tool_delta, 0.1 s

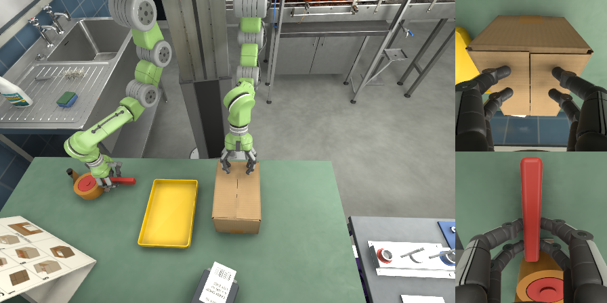R -533 861 475, 0 100 0, -2 0 -100, 15, tips 18 -14 145, 18 17 146, -18 16 145, -18 -15 146. L 4 721 436, -3 94 -35, 100 0 -7, 56, tips 19 36 146, 18 -36 146, -18 -35 147, -18 35 147. Base. Camera 897, -4 82 58, 100 5 0

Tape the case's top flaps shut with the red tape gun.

R501501502500500500485t500530482i500455470m500457470r500542471 L504499508499501500515t501504501i500489501m500500500r500500500 B500500500
